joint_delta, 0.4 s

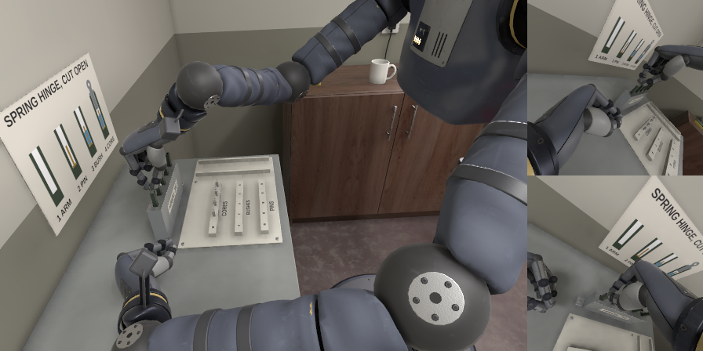R joints 50 -2 -52 78 2 -89 58, 630 38 136, 9 -1 -100, 98 -15 9, 0, tips 15 40 124, 16 53 126, 7 44 68, -10 41 60, -22 41 55. L joints 44 30 -51 46 135 -63 -26, 592 140 69, -37 -86 -34, -92 40 0, 0, tips 13 -39 123, 21 -48 125, 4 -49 125, -12 -51 122, -28 -53 110. Torso joints 789. Base. Camera 436 547 499, -4 -81 -58, -100 7 -3

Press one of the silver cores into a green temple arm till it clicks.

R527502443468517485594500t503520492i504478490m500500496r500501497l500501498 L501499500497500499500500t501497499i500498500m500500499r500500500l500500500 B500500500
